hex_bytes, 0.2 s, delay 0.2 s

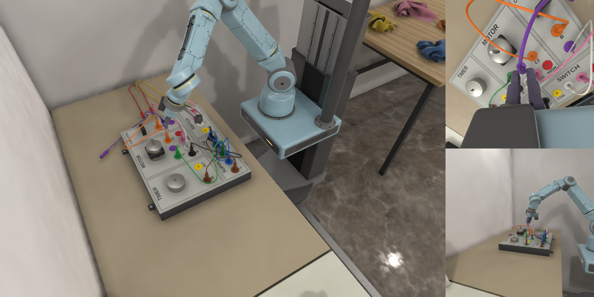R -203 753 797, -40 91 2, 7 0 100, 11. Base. Camera 918, -1 74 67, 100 2 0

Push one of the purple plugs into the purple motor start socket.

7567E388B81D8DC7D6FFF800800800
